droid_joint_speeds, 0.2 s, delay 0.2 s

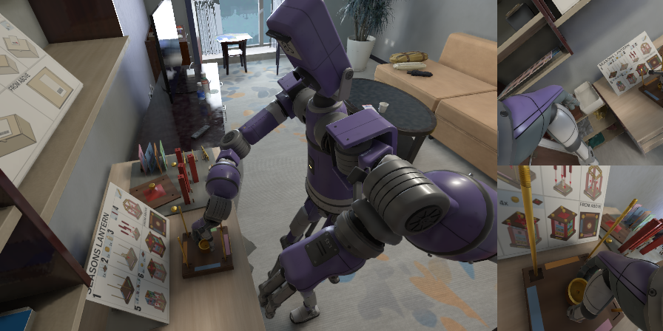R joints 73 -2 -86 71 36 -95 128, 473 87 53, -3 24 -97, 61 -77 -20, 57, tips 15 11 124, 24 82 125, 6 83 125, -10 40 66. L joints 86 107 -39 103 103 -86 2, 300 500 463, 0 0 -100, -100 0 0, 96, tips 15 12 123, 21 -106 124, 4 -106 125, -13 -107 122. Torso joints 519. Base. Camera 414 689 893, -15 -76 -63, -97 23 -4

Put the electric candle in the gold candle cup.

[0.07, 0.05, 0.08, 0.18, 0.05, -0.17, 0.00, 0.41, 0.000, 0.000, 0.000, 0.000, 0.000, 0.000, 0.000, 0.000, 0.000, 0.000, 0.000, 0.000, 0.00, 0.00, 0.00, 0.00, 0.00, 0.00, 0.00, 0.00, 0.000, 0.000, 0.000, 0.000, 0.000, 0.000, 0.000, 0.000, 0.000, 0.000, 0.000, 0.000, 0.000, 0.000, 0.000, 0.00]
